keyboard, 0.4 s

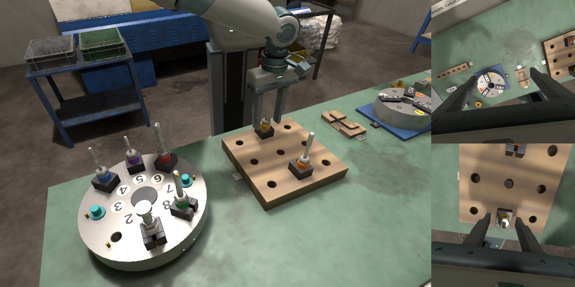R 136 432 566, 0 100 0, -91 0 -41, 60. L 550 167 513, 0 100 0, -98 0 -19, 128. Camera 481, -2 67 74, 100 3 0

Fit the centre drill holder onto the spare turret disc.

R> a1 f9
